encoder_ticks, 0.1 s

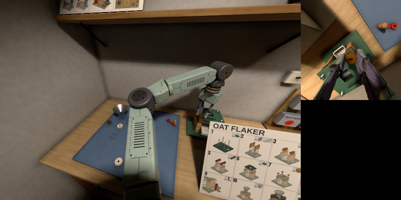R joints -12 104 76 86 76 104 157, 681 -293 170, 0 0 -100, 81 59 0, 26. Torso joints 601. Base. Camera 245 1 550, 83 1 -56, 1 -100 0
1913,3236,2913,3025,2917,3236,3830,26,601,0,0,2048

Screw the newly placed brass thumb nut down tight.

1912,3242,2920,3026,2910,3230,3729,36,601,0,0,2048
